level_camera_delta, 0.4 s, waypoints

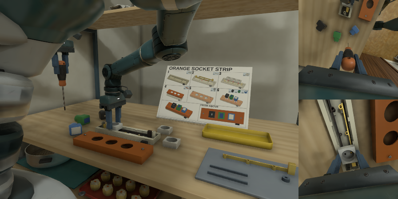R -141 245 696, 0 100 0, -45 0 -90, 45. L -352 36 730, 1 100 0, -40 0 -92, 33. Base. Camera 281, 0 20 98, 100 -1 0

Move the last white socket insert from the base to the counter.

R502475500500501500490 L501500501500500500467 B500500500
